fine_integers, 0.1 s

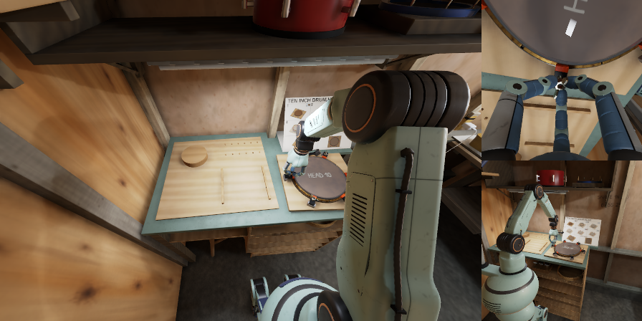R 480 -83 80, 0 0 -100, -93 37 0, 13, tips 0 -16 145, 11 7 145, -13 7 145. Base. Head -5 50. Camera 49 203 707, 64 -6 -77, -9 -100 0
47986,-8261,7965,17598,-25962,16,1272,0,-1579,14543,1106,704,14524,-1256,656,14514,0,0,0,-877,8718

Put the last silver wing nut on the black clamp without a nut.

48047,-8123,7669,17566,-25969,39,0,0,-1229,14399,921,564,14444,-904,296,14309,2,-7,0,-860,8719
